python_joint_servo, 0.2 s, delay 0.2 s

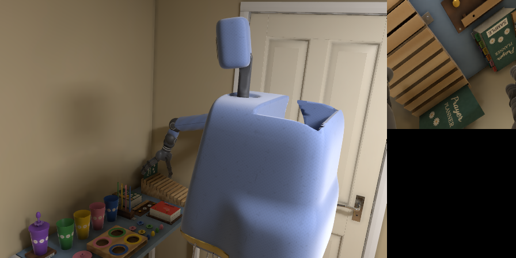R joints 71 63 -86 70 -56 1 42, 870 -672 172, 30 11 -95, 56 79 27, 152, tips 0 -98 173, 15 96 174, -15 97 175. Torso joints 921. Base. Camera -346 992 1034, 48 -84 -26, -86 -51 6
arm.servo_j([1.240, 1.094, -1.509, 1.214, -0.977, 0.015, 0.742])
arm.gripper.move(0.152)
arm.move_thumb(0.000, -0.098, 0.173)
arm.move_index(0.015, 0.096, 0.174)
arm.move_middle(-0.015, 0.097, 0.175)
torso.move(0.921)
base.move(0.000, 0.000, 0.000)

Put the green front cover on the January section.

arm.servo_j([1.260, 1.119, -1.575, 1.199, -0.680, -0.040, 0.301])
arm.move_index(0.015, 0.097, 0.174)
torso.move(0.923)
